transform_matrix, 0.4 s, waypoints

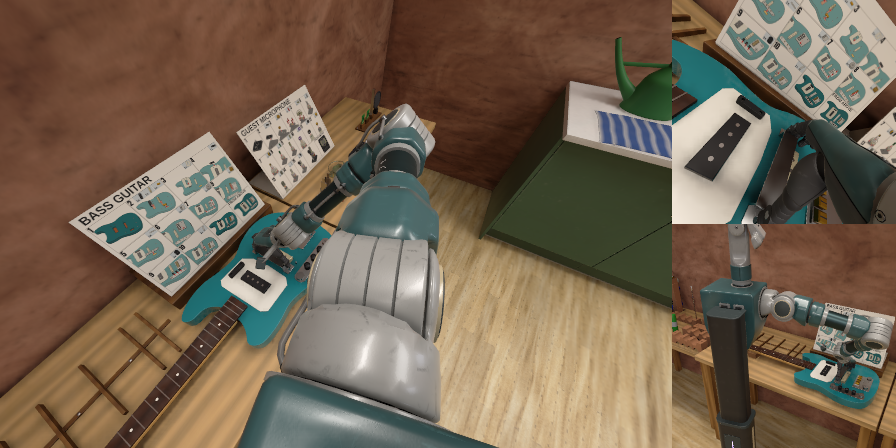R 375 -406 77, 0 0 -100, 96 -28 0, 96, tips 15 -18 120, 21 112 122, 4 110 123, -12 104 121, -28 103 103. Base. Head -74 53. Camera 71 -78 771, 16 -58 -80, -96 -27 0
matrix: 0.285 0.959 0.002 0.375 0.959 -0.285 -0.002 -0.406 -0.001 0.003 -1.000 0.077; gripper: 0.096; thumb: 0.015 -0.018 0.120; index: 0.021 0.112 0.122; middle: 0.004 0.110 0.123; ring: -0.012 0.104 0.121; little: -0.028 0.103 0.103
base: 0.000 0.000 0.000
head: -1.299 0.921

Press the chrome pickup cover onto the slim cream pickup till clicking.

matrix: 0.285 0.959 -0.003 0.374 0.959 -0.285 -0.001 -0.409 -0.002 -0.002 -1.000 0.093; thumb: 0.015 0.000 0.124; index: 0.020 0.094 0.128; middle: 0.004 0.101 0.126; ring: -0.012 0.102 0.121; little: -0.028 0.101 0.104
